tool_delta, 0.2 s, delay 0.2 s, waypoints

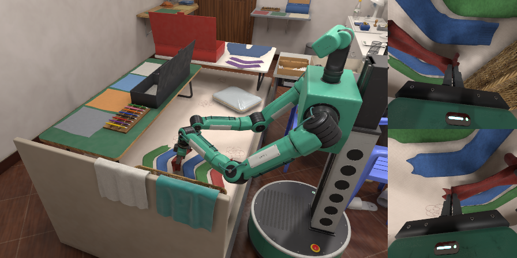R -29 1062 1333, -21 96 16, -65 -1 -76, 3. L -91 1060 1197, -26 96 1, -1 0 -100, 3. Base. Camera 1150, 0 57 82, 100 0 0

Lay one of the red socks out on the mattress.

R528488488501501499501 L529510488500500501501 B500499500
